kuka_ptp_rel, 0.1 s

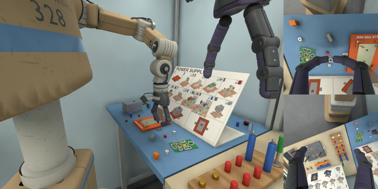R joints 124 7 -116 93 -67 33 85, 393 -115 309, 0 0 -100, 0 100 0, 126, tips 0 -74 146, 0 74 147. L joints 82 27 -113 101 -65 -13 97, 342 218 57, 1 0 -100, -42 91 0, 6, tips 0 12 129, 0 -11 130. Torso joints 638. Base. Camera 238 -349 350, 5 96 -27, 100 -6 -3

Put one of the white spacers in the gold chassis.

L: PTP_REL {A1 0.58, A2 3.15, A3 0.11, A4 -0.59, A5 -0.31, A6 0.87, A7 -0.88}
L: GRIP(0.0)
